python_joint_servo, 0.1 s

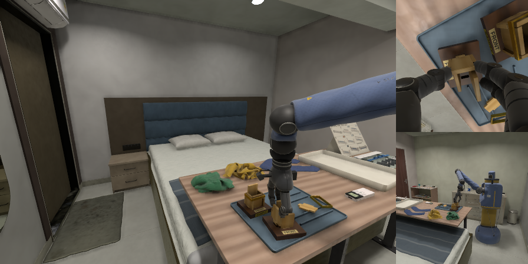R joints 13 129 -13 134 -68 21 168, 424 -599 110, 2 -14 -99, 78 -62 10, 41, tips 0 -27 176, 15 28 180, -15 44 178. Torso joints 455. Base. Head -32 13. Camera 132 -56 524, 83 -51 -22, -52 -85 0
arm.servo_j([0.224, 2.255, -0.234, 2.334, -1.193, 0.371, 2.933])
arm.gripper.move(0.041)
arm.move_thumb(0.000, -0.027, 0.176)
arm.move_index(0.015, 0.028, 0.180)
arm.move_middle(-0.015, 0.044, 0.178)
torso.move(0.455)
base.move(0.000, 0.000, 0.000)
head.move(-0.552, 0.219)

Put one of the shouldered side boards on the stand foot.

arm.servo_j([0.235, 2.249, -0.248, 2.341, -1.190, 0.350, 2.927])
arm.gripper.move(0.026)
arm.move_thumb(0.000, -0.015, 0.172)
arm.move_index(0.015, 0.009, 0.174)
